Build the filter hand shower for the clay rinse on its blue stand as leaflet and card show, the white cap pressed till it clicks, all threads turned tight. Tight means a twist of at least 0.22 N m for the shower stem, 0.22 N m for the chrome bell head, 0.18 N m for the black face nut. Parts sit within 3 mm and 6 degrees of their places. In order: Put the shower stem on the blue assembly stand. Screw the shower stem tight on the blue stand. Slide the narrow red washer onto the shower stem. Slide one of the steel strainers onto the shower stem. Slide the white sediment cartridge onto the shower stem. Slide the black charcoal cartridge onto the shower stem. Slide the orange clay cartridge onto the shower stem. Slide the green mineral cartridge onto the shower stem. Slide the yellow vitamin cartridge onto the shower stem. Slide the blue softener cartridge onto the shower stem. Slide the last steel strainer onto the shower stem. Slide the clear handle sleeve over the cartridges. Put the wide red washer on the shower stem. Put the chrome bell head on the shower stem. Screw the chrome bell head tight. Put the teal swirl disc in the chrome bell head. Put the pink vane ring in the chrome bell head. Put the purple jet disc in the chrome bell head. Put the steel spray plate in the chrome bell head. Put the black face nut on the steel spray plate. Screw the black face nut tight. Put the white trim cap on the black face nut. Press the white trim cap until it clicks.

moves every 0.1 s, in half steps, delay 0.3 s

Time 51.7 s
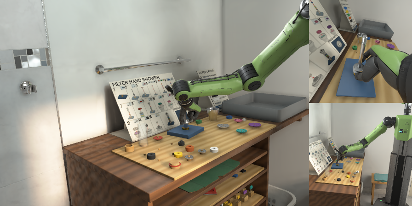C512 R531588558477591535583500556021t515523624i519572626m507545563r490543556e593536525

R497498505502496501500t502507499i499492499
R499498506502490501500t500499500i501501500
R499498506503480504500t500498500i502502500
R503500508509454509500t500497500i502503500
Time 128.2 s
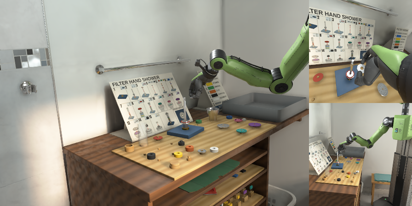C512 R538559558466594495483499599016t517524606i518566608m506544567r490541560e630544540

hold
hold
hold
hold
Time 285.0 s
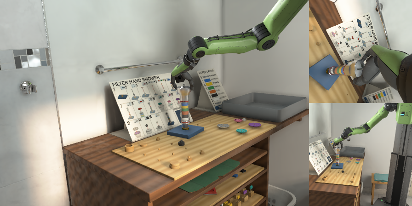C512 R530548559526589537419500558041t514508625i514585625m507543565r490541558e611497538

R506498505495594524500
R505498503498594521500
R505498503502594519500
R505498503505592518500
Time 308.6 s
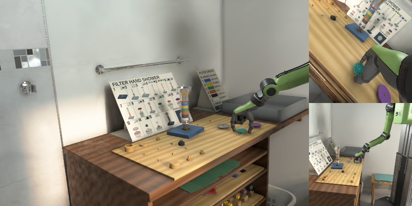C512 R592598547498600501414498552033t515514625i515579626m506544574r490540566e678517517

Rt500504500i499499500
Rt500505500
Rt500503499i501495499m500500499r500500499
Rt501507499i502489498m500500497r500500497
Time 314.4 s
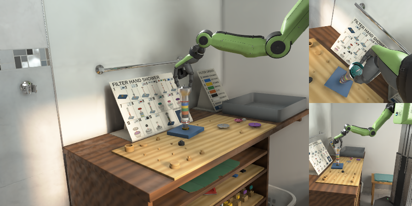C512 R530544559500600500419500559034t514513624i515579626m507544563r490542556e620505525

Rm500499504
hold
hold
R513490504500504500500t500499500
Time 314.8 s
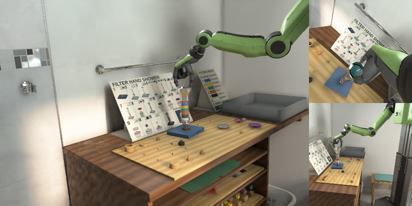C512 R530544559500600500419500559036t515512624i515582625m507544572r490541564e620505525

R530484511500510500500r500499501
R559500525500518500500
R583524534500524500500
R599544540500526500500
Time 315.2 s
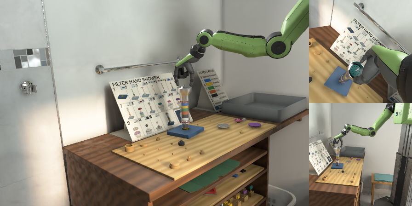C512 R532543560500600500420500561036t515512624i515582625m507544574r490541565e621506526

R599552540500526500500
R596558540500524500500
R594562540500524500500
R592564539500522500500
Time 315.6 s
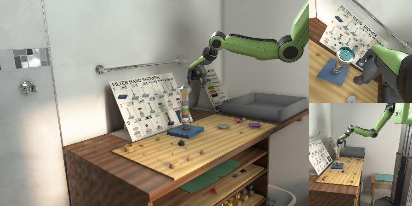C512 R549548567500600500432500573036t515511624i515582625m507544574r490540566e634510530

R592564539500520500500
R592566539500520500500
R592568539500518500500
R591568538501514498500
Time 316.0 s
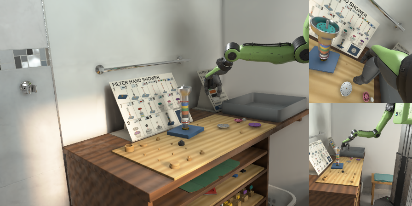C512 R568561575500600500445500583036t515511624i515582625m507544574r490540566e652512535

R590568535501510498500
R582566533500508500500
R568560529
R549546522
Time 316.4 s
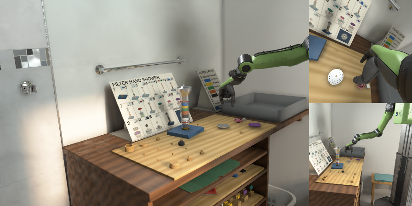C512 R587576583500600500455500589037t515511624i515582625m507544574r490540566e666510538

R530530512
R513514506
R504504502
hold
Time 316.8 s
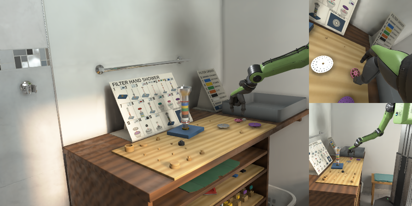C512 R600587588500600500457500590037t515511624i515582625m507544574r490540566e673509539

hold
hold
R500512500502492501500
R500524500502486501500
R501536498504482502500
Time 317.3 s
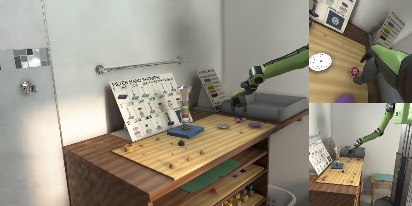C512 R601588589500600500457500590037t515511624i515582625m507544574r490540566e674509539

R500538500504482502500
R500532500502486501500
R500520500
R500510500500498500500
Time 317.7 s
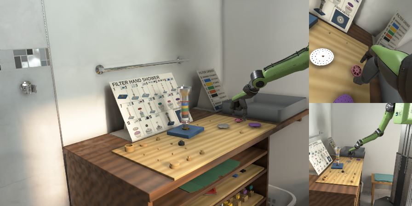C512 R601594589499600501448498586037t515511624i515582625m507544574r490540566e673510538

hold
hold
hold
Rt500505500i500495500
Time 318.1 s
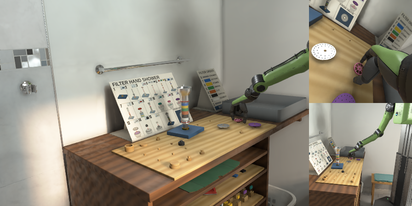C512 R601598589499600502444498583037t515511624i515582625m507544574r490540566e670511537

hold
Rt500505500i500495500
Rt500504500i500494500
Rt500504500i500495500
Rt500504500i500494500
Rt500504500i500497500
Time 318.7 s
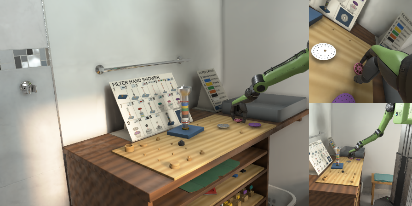C512 R601598589499600502445498583030t515515624i515577626m507544574r490540566e670511537

Rt500504500i500499500
Rt500502499i501496499
Rt500506499i501491498m500500499r500501498
Rt501510498i502487497m500500497r500500497
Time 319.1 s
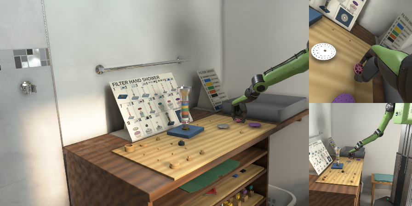C512 R601598589499600502445498583024t515519625i515573626m507544574r490540566e670511537

Rt501511498i502487497
R498494499500502500500i501488498m500500497r500500497
R498484499498510499500m500500497r500500497
R489464495496516498500m500500497
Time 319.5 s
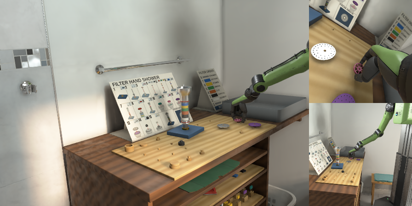C512 R601598589499600502445498583023t515520624i515572625m507544572r490540564e670511537

R470440489496516498500m500500497r500500497
R446420483498512499500
R426410475m500500497r500501497
R415410469
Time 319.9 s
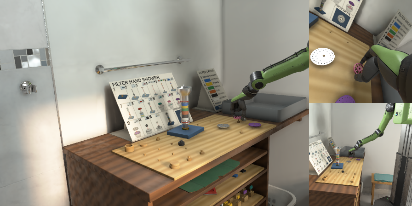C512 R600594589499600501450499586022t515520624i515572625m507544569r490540561e671510537

R409414467500496500500
R409416467500492500500m500501498r500501498
R408418466500488500500
R405420467501484498500
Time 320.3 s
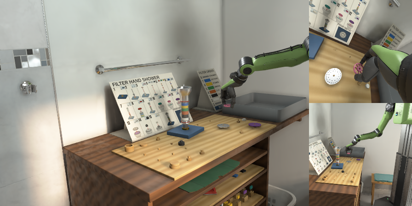C512 R584574583500600500454500589022t515520624i515571625m507544565r490541558e667510538

R403420466500482500500m500501499r500501499
R403422466500480500500
R401426465500476500500
R402432463500476500500
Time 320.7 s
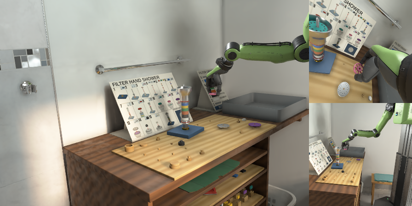C512 R565557577500600500446500584023t515520624i515571625m507545564r490542556e653511536

R406442465500476500500
R422462473500478500500
R447490481500484500500
R472506489500490500500
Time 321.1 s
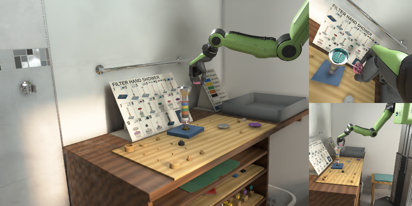C512 R545542569500600500433500574023t515520624i515571625m507545563r490543556e634509533

R489506495
hold
hold
hold
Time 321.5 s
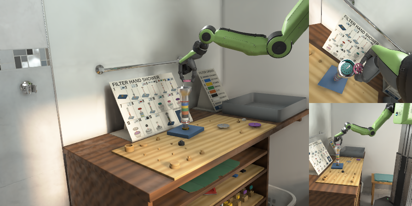C512 R535540566501600500426501567023t515520624i515571625m507545563r490543556e623505530

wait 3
R494500490500496500500
R484502479500492500500
R478502472500488500500
R479504470500488500500
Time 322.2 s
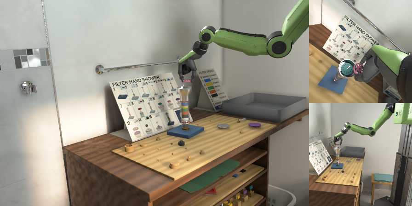C512 R535540566500600500426500567023t515520624i515571625m507545563r490543556e623505529

R484506479500492500500
R490508488500494500500
R496514494
R501518498
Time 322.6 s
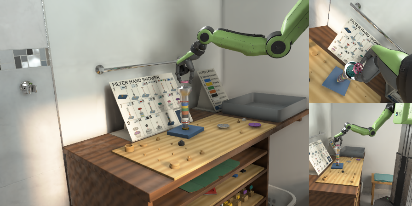C512 R531541561500600500421500561023t515520624i515571625m507545563r490543556e621505527

R501514498
R500506500
hold
hold
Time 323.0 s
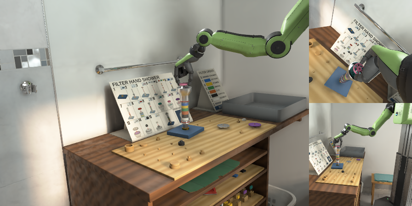C512 R530543559500600500419500559023t515520624i515571625m507545563r490543556e620505525

Rt500508499i501491499
Rt500503500i500497500
Rt500499500i500501500
Rt500498500i500502500
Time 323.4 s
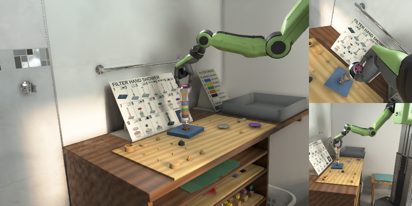C512 R530544559500600500419500559023t515520624i515571625m507545563r490543556e620506525

Rt500497500i500503500
Rt500496500i500504500
Rt500495500i500506500m500499505r500498504
Rt500497500m500498507r500497506
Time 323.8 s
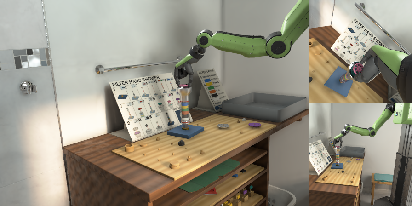C512 R530544559500600500419500559026t515518624i514573626m507545563r490543556e620506525

Ri501503500m500498507r500498508
Rm500500506
Rm500500504r500500504
Rm500500503
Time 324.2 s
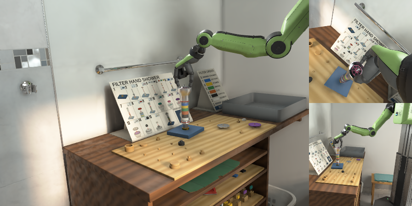C512 R530544559500600500419500559033t515514624i514579626m507544567r490541559e620506525

Rr500500502
hold
hold
R517496515500508500500t500492500i500508500
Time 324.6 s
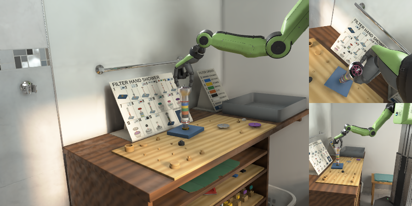C512 R530544559500600500419500559033t515514624i515580626m507543574r490540566e620506525

R538496532500516500500t500490500i500510500
R569504545500524500500
R595518547500530500500
R612532539500530500500
R616544528500528500500
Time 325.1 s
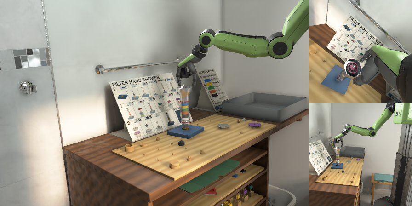C512 R534544562500600500423500563042t515508624i515586626m507543574r490540566e623506527

R615552514500524500500
R613558506500520500500
R613562502500514500500
R612566499500508500500
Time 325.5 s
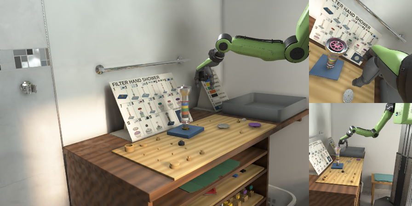C512 R558551571500600500439500579048t515503624i515590626m507543574r490540566e642511533

R610568494501502498500
R607570490501496498500
R605572487500488500500
R603574486500482500500
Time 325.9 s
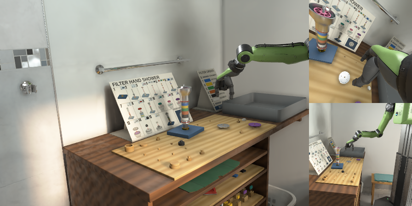C512 R582564571500600500446500584048t515503624i515590626m507543574r490540566e666512536

R596570487500478500500
R583564485500476500500
R557550488500480500500
R533534492500488500500
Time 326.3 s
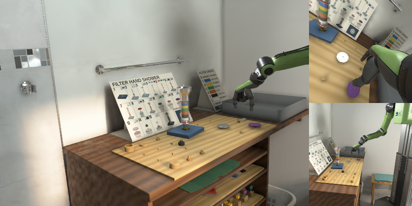C512 R603579569500600500438500579048t515503624i515590626m507543574r490540566e686507536

R513518495500494500500
hold
R501500498
hold
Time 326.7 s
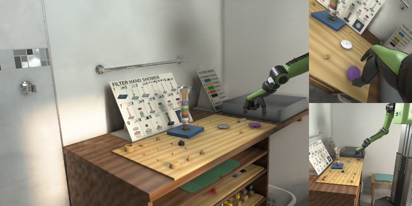C512 R614588567500600500429500571048t515503624i515590626m507543574r490540566e695504535

hold
R500500500
hold
hold
R500514500500496500500
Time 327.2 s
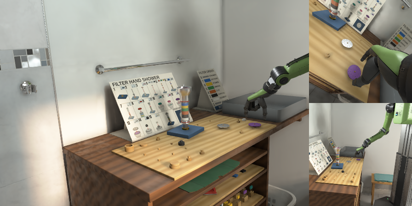C512 R615588567500600500429500570048t515503624i515590626m507543574r490540566e695504534

R500528500502492501500
R498536499503490504500
R500536500503490504500
R500530500
R500520500502496501500
